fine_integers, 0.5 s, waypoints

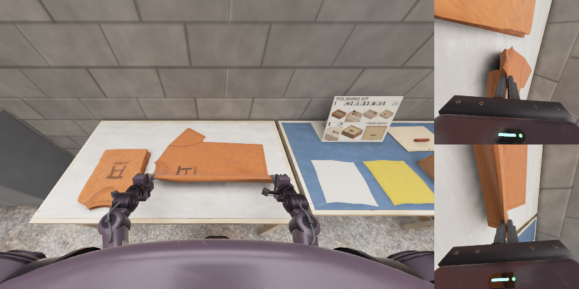R 438 -281 109, 76 -1 -64, 64 0 76, 4. L 441 329 108, 76 0 -65, 65 0 76, 5. Base. Head 0 52. Camera 127 1 784, 61 0 -79, 0 -100 0
43792,-28080,10869,17021,17010,7855,416,44094,32902,10755,17060,17027,7876,456,0,0,0,5,9093

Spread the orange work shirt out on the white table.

39476,-28105,6714,17047,17040,7804,62,39735,32862,6583,17094,17071,7834,0,11,-16,1,-23,9098
